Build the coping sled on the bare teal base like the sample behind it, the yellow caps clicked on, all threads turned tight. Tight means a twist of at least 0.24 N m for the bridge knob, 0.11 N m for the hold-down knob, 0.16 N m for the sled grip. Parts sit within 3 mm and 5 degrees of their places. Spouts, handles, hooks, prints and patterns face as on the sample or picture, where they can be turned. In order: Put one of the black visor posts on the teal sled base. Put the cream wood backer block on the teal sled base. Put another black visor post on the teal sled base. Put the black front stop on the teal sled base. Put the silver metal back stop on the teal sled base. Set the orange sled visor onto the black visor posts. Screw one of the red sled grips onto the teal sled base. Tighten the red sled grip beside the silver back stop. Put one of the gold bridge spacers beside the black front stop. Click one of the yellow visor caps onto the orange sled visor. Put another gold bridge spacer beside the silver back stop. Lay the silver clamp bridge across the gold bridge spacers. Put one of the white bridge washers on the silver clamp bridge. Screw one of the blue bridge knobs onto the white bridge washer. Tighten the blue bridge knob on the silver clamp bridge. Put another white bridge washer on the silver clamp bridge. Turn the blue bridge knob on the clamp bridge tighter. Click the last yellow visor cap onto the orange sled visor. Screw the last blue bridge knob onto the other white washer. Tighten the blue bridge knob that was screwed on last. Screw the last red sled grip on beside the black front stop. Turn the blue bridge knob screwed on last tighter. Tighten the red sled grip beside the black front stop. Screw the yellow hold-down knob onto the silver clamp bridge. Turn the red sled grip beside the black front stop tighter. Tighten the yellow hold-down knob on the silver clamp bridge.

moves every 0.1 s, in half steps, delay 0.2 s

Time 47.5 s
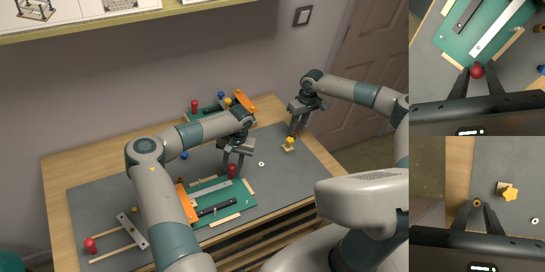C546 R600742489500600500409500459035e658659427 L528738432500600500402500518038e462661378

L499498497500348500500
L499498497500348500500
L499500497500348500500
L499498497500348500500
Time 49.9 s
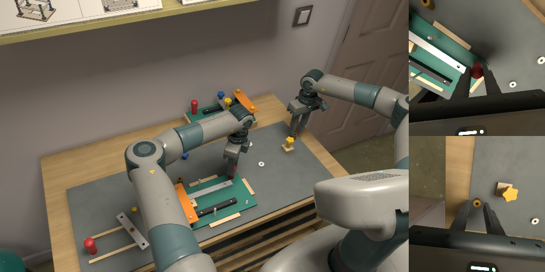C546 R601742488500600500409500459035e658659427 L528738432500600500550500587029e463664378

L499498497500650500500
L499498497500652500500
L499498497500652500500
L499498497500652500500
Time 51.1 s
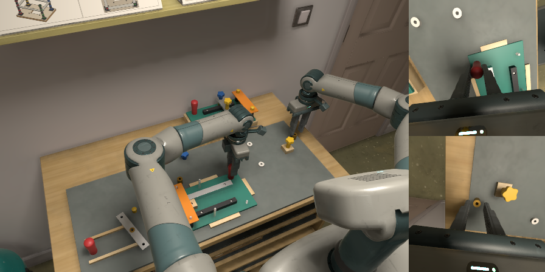C546 R601742488500600500409500459035e658659427 L528738432500600501509501400029e462662378

L499498497500652500500
L499498497500652500500
L499498497500652500500
L499498497500652500500
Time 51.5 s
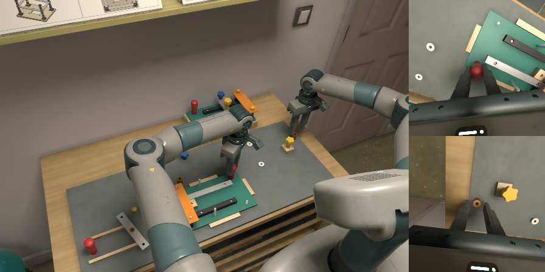C546 R601742488500600500409500459035e658659427 L528738432500600500431500427029e462662378

L500498496500654500500
L500498496500654500500
L499498497500652500500
L499498497500642500500
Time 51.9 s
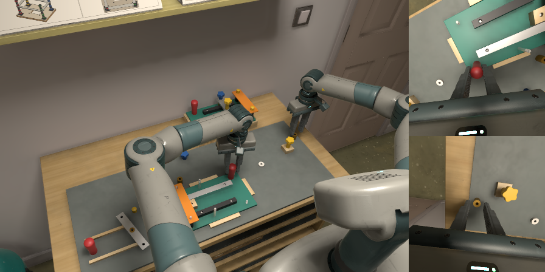C546 R601742488500600500409500459035e658659427 L528738432500600500400500504029e462662378

L499498497500600500500
L499498497502556501500
hold
hold
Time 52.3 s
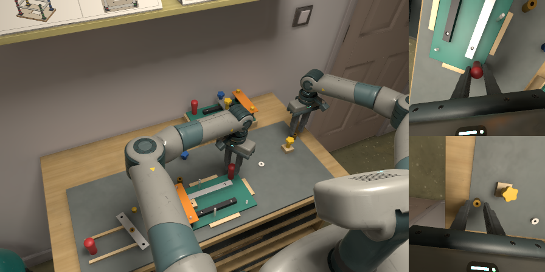C546 R601742488500600500409500459035e658659427 L528739432500600500422500562029e463661378

hold
L499498497500492500510
L499498497500454500509
L499498497500408500500
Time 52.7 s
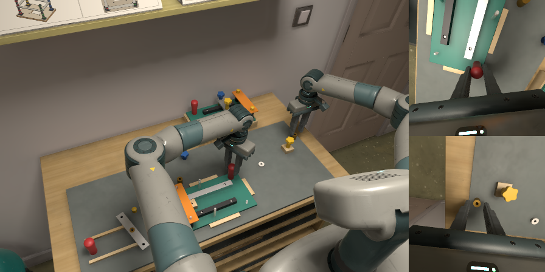C546 R601742488500600500409500459035e658659427 L528739432500600500423500564029e463661378

L499498497502374501500e504498500
L498498496502356501500
L498498496500352500500
L499500497500350500500
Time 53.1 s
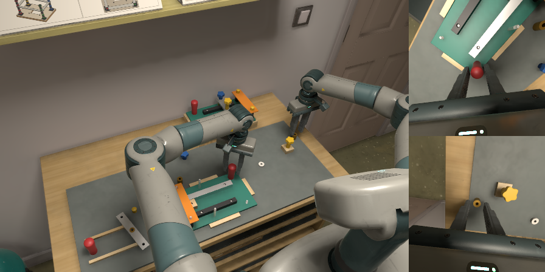C546 R600742488500600500409500459035e658658427 L528738432500600500401500511038e463661378

L499498497500350500500
L499498497500350500500
L499498497500350500500
L499498497500350500500e503500502
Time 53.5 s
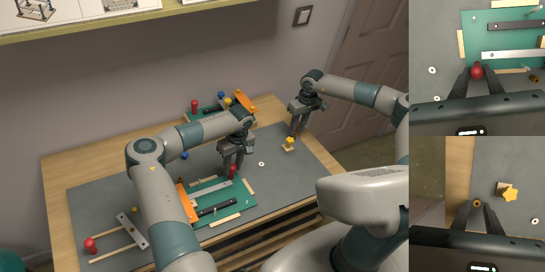C546 R601742488500600500409500459035e658657427 L528739432500600500426500433038e463662378

L499498497500348500500
L499498497500348500500
L499496497502350501500
L499496497502350501500
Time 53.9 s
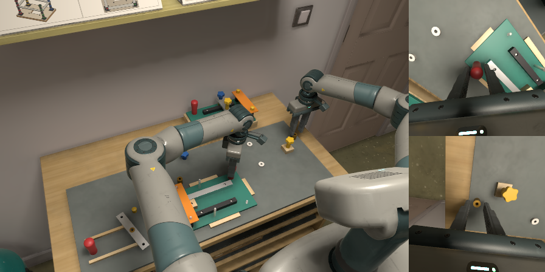C546 R601742488500600500409500459035e658658427 L528739432500600500501500400038e463662379

L499498497502350501500
L499498497501350498500
L499498497501350498500
L497498498500350500500
